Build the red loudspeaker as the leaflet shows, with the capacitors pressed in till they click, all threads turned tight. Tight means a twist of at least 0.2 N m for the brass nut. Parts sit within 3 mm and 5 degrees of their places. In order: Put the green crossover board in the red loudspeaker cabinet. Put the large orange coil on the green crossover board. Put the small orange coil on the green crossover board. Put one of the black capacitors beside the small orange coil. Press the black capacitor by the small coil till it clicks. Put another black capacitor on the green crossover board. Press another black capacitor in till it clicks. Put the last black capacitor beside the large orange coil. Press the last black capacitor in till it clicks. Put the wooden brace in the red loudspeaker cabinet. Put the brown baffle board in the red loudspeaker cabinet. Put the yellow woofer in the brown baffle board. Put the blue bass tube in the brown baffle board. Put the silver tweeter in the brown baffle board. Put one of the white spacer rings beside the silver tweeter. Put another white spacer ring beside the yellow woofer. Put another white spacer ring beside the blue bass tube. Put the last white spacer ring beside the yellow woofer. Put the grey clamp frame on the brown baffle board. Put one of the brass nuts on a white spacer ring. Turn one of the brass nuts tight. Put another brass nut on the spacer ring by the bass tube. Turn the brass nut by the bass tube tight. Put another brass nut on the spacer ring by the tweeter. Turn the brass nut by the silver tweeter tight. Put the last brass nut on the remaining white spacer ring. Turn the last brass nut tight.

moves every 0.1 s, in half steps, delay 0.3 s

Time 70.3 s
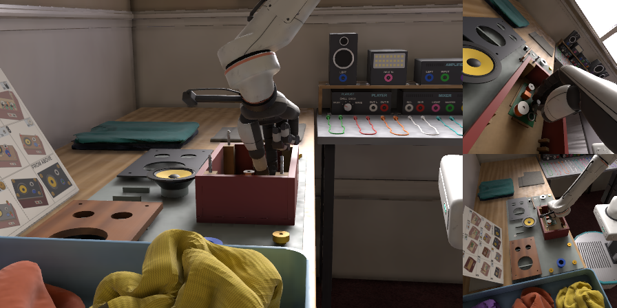C513 R517571521513598513514485598007t521552676i534581679m508579678r486561580l469560572e580437478

Ri500503500
Rt500499500r500497504l501498505
Rr501495506l500498504
Ri500500499m501501500r500499507l500497508
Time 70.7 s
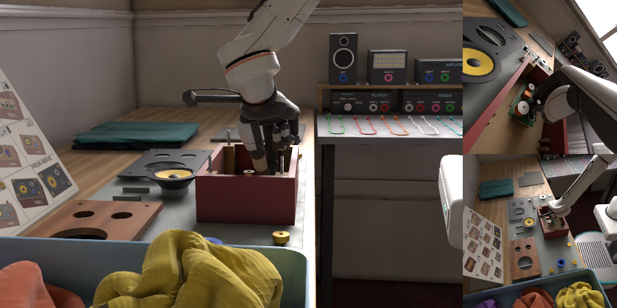C513 R517571521513598513514485598015t521548676i534585679m508584678r486561580l469560572e580437478

R503488500r500499504l500499505
R503480500r500500503l501500504
R502476501r500500503l501500502
R502478501r500500503l501500502
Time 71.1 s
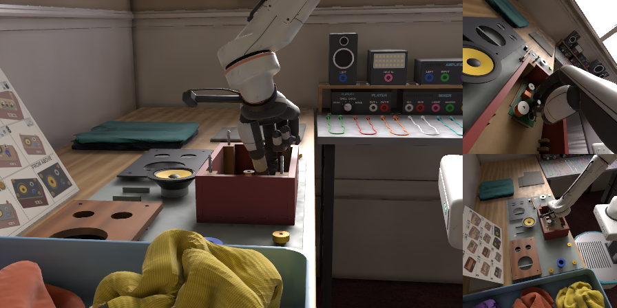C513 R517571521513598513514485598015t521548676i534585678m509585678r486558586l469556579e581437478

R502486501r500500503l500500502
Rr500500503l500500502
Rr500500503
Rl501499501
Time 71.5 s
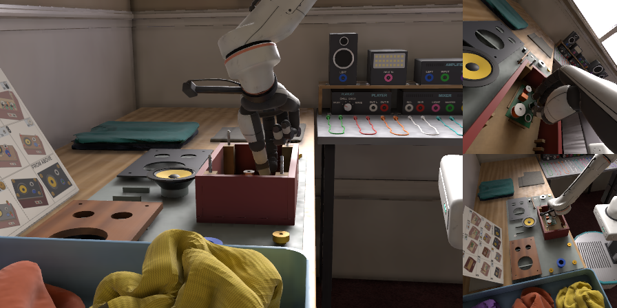C513 R517566521513598513514485598016t521548676i534585678m509585678r486558590l469557582e584435478

R502496501t501503500i500498500m500497500l501499501
R502490501498498503500t501505500i500496500m500495500
R502486504494498508500
R504488508490498510500t500504500i500496500m500495500
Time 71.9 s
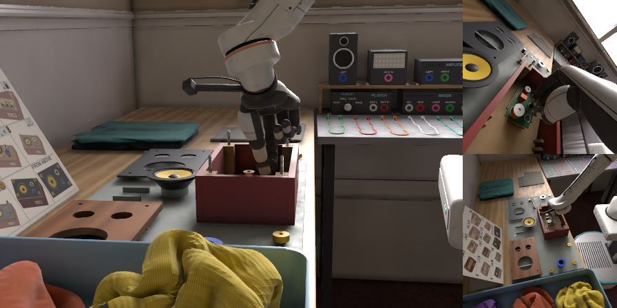C513 R517566521513598513514486598013t521549676i534584678m509584678r486557593l470556584e584435478

R504494511489498512500t500504500i500496500m500495500
R503498510489498512500i500496500m500495500
R504500508490498510500t500504500i500496500m500495500
R504504505491498508500t500504500i500496500
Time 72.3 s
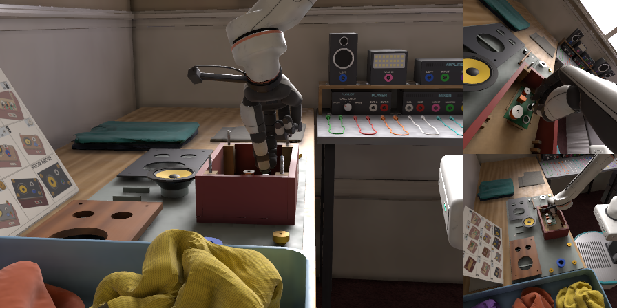C513 R517564522506600507513493599003t522554676i534580678m509578678r486557593l470556584e590433479

R502508504495500506500t499500500i500499500m500499500
R502512501498500503500t500504499i499498500m499498499r499500499l500500499
R502514501t500505498i499498499m499497498r499500496l501500496
R502514501m500497499r500500496
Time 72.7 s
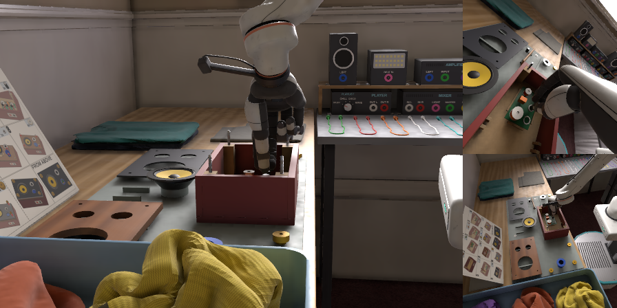C513 R517566523500600500513500599000t522557677i534575678m509574678r486557593l470556584e594431480

R503516500t500502499r500500496l501501496
R503524500t500504499r500500496l500501497
R503530500r500501496l500501497
R504532498r500501497l500501497
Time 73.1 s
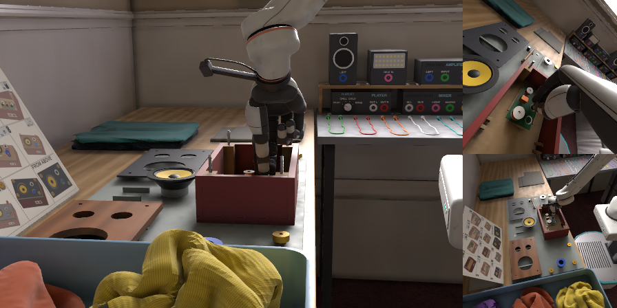C513 R517567523499600500513500599000t522558676i533574677m509572677r486557589l470556580e592432481

R504536498r500501498
R504538498r499502498
hold
hold
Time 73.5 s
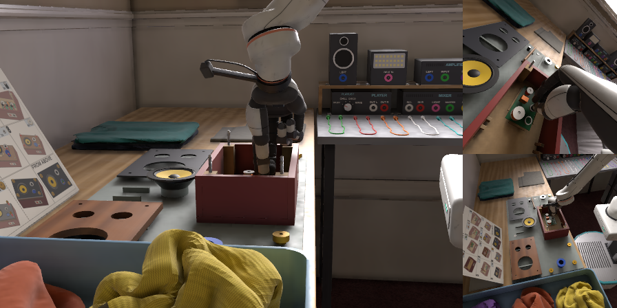C513 R517568523499600500512500599000t521557676i533574677m509571675r486559584l469558576e592432481

R504522498
R503506500
R503492500
R503482500
R502482501
hold
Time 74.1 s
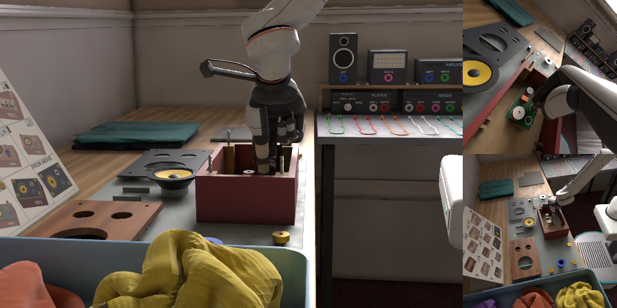C513 R517567523500600500512500599000t522558676i533574677m509572677r485559584l469558576e593432481

hold
hold
R501494498t500502499i500501500m500500499
R502488501t500496500i500505501m500506500r500500503l501499502
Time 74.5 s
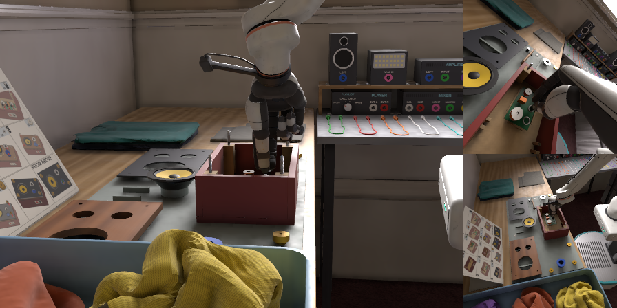C513 R517565523500600500513500599000t522558676i533574677m509572677r485559584l469558576e594431480

R499468504t500490501i501511501m500513501r500501505l500499502
R498446509t499488501i501511501m500514501r500500506l501497505
R493434522501498498500l501497505
R486434539502496497500t500496500r500500503l501498504
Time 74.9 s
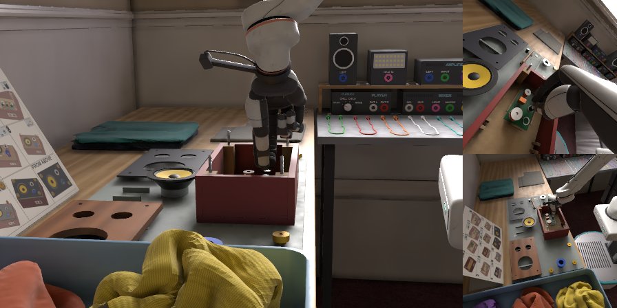C513 R516560524499600500512500599008t522552677i534582678m509581678r486559588l469557578e597430480

R474448558504494495500r500499502l501500502
R468466576505492494500r500499502l500501501
R464488585505492494500l500501501
R463502590506492495500r500499502l500501501
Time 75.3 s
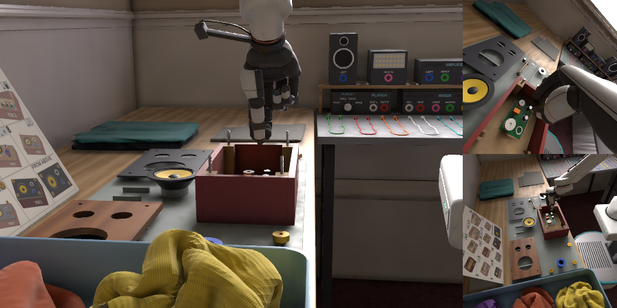C513 R512547534502600502509498600019t521546677i534587678m509587678r486559592l470554583e601429481

R463514590509490494500
R465520591509490494500r500499501
R463526590508492496500
R463528590510492497500
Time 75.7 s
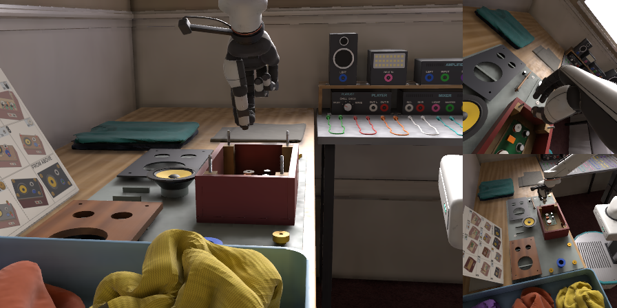C513 R504548554508600506502494600019t521546677i534587678m509587678r486557594l469555584e591433487

R465530588510492497500
R466530587510492497500
R467530582510492497500
R469530572508492499500
